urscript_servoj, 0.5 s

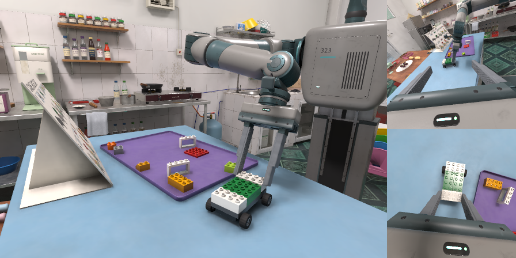R joints 91 21 -102 105 -117 76 86, 660 -28 899, 42 2 -91, 6 -100 1, 62. L joints 31 56 -2 106 -61 79 -53, 562 304 1109, 25 -90 -35, -97 -20 -17, 128. Torso joints 684. Base. Camera 1102 204 1135, -70 -67 -26, -69 72 1
servoj([1.5967, 0.3582, -1.7779, 1.8281, -2.0394, 1.3291, 1.5068]) # right
rq_move(131) # right
servoj([0.5402, 0.9710, -0.0295, 1.8509, -1.0711, 1.3730, -0.9279]) # left
rq_move(0) # left
set_torso([0.684])
set_base([0.000, 0.000, 0.0000])

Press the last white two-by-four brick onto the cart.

servoj([1.5721, 0.3527, -1.7822, 1.7911, -2.0327, 1.3108, 1.4808]) # right
rq_move(151) # right
servoj([0.5461, 0.9678, -0.0352, 1.8429, -1.0731, 1.3759, -0.9298]) # left
